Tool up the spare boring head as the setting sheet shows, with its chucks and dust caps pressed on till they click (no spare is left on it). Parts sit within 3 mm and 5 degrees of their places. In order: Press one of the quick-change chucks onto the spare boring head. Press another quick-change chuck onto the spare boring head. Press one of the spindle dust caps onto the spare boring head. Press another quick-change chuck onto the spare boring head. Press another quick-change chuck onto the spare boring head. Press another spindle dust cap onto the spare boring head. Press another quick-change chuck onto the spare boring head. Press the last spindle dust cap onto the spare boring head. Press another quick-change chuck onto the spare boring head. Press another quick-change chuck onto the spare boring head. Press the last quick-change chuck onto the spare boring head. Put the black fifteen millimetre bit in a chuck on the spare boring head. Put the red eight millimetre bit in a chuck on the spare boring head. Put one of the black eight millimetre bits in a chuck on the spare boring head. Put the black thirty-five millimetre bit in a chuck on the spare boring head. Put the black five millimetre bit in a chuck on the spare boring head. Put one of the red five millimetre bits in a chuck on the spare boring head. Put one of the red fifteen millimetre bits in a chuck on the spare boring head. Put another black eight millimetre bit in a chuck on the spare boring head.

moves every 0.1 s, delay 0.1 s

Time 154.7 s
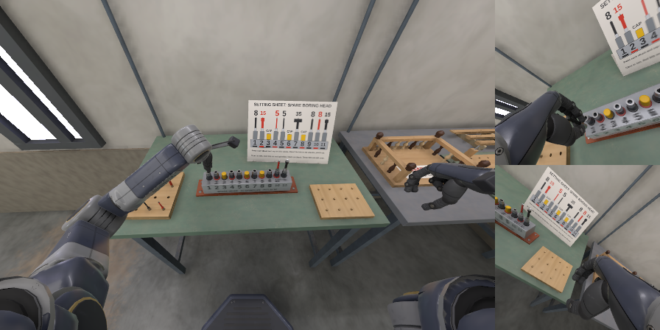C546 R610589308500600500500500600036t515521625i524572626m507572625r490540566l479540559e619588224 L466609354499600503526503403001t515462624i523445625m506446625r490458559l478460554e408594296 E500546

L548499506501507500500e531492521
L549499506502507499500e532491519
L549499507502507499500
L548500507501507500500m500502499
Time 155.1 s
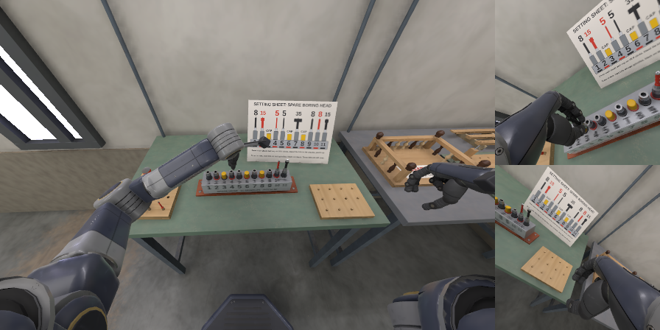C546 R610589308500600500500500600036t515521625i524572626m507572625r490540566l479540559e619588224 L488609357499600505514505401001t515462624i523445625m506446625r490458559l478460554e421590305 E500546

L548500506501507500500t500495499i499504499
L548499507501506500500t500494498r500500499l501499499e536488511
L544499506501504500500
L537501505i499505498m500503499
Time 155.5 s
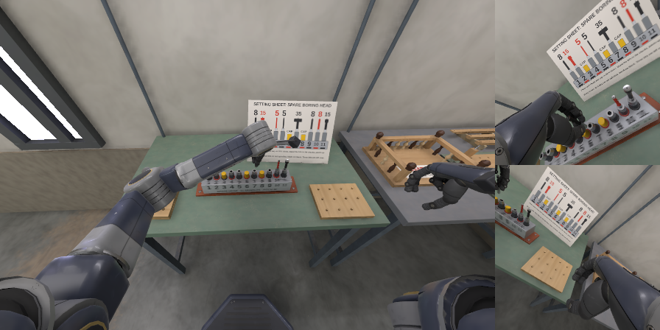C546 R609589308500600500500500600036t515521625i524572626m507572625r490540566l479540559e619588224 L510609361499600505505505400001t515461624i523445626m506446625r490458559l478459553e438586311 E500546

L527503503r500499499
L516504501
L508503500t500495499i500503499m500502499
Lt500496499
